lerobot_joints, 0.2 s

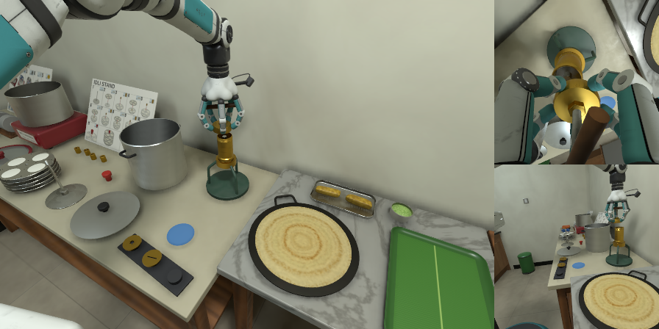R joints 5 57 55 0 68 -169, 765 -61 1033, -1 0 -100, -96 27 1, 55, tips 0 -35 146, 33 -11 146, 21 29 146, -21 29 146, -33 -11 146. Torso joints 779. Base. Camera 104 -274 1383, 79 16 -59, 20 -98 0
{"j1.pos": 4.9, "j2.pos": 57.1, "j3.pos": 55.4, "j4.pos": -0.2, "j5.pos": 67.8, "j6.pos": -169.0, "grip.pos": 35, "thumb_x.pos": 0.0, "thumb_y.pos": -34.7, "thumb_z.pos": 146.0, "index_x.pos": 33.5, "index_y.pos": -10.7, "index_z.pos": 145.8, "middle_x.pos": 21.1, "middle_y.pos": 29.0, "middle_z.pos": 146.2, "ring_x.pos": -21.2, "ring_y.pos": 28.9, "ring_z.pos": 146.1, "little_x.pos": -33.4, "little_y.pos": -10.8, "little_z.pos": 145.9, "t1.pos": 779.0, "forward.pos": 0.0, "left.pos": 0.0, "turn_left.pos": 0.0}

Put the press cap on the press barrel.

{"j1.pos": 4.8, "j2.pos": 61.6, "j3.pos": 49.0, "j4.pos": -0.2, "j5.pos": 69.2, "j6.pos": -168.9, "grip.pos": 25, "thumb_x.pos": 0.0, "thumb_y.pos": -24.5, "thumb_z.pos": 142.9, "index_x.pos": 20.6, "index_y.pos": -6.8, "index_z.pos": 140.9, "middle_x.pos": 12.5, "middle_y.pos": 17.0, "middle_z.pos": 141.0, "ring_x.pos": -13.0, "ring_y.pos": 17.0, "ring_z.pos": 141.1, "little_x.pos": -20.7, "little_y.pos": -6.9, "little_z.pos": 140.9, "t1.pos": 779.2, "forward.pos": 0.0, "left.pos": 0.0, "turn_left.pos": 0.0}
